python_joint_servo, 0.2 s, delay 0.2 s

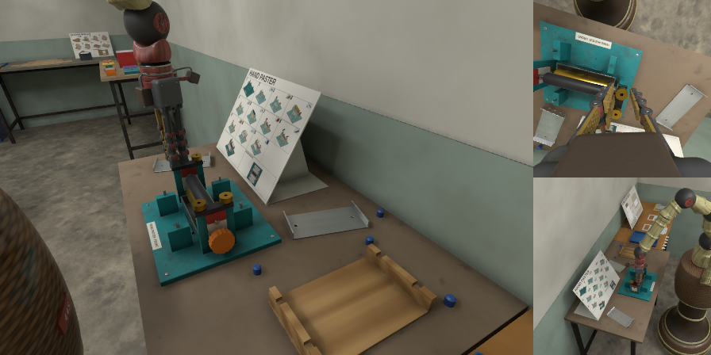R joints -38 9 41 100 0 30 -165, 407 300 142, 0 1 -100, -39 92 0, 32. Torso joints 272. Base. Camera 388 -384 433, 30 82 -49, 93 -36 -3
arm.servo_j([-0.669, 0.156, 0.708, 1.751, 0.008, 0.518, -2.879])
arm.gripper.move(0.032)
torso.move(0.272)
base.move(0.000, 0.000, 0.000)

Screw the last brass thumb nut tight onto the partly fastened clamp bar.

arm.servo_j([-0.670, 0.154, 0.708, 1.752, 0.007, 0.519, -2.879])
arm.gripper.move(0.013)
